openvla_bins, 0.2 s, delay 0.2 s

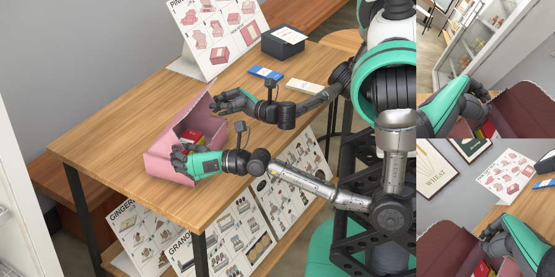R 17 -100 1610, -97 19 12, -3 -61 79, 0, tips 16 37 124, 23 52 126, 4 52 124, -12 51 121, -27 50 108. L -75 25 1460, -58 -32 75, 80 -41 44, 8, tips 13 -34 125, 21 -56 125, 4 -57 126, -13 -57 120, -28 -52 109. Base. Camera 1040, -6 -78 -62

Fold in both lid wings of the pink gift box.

128 128 128 128 128 128 0 128 128 128 128 128 128 128 128 128 128 128 128 128 128 128 128 128 128 128 128 128 26 129 128 129 128 128 128 128 127 127 128 127 129 128 123 128 128 128 128
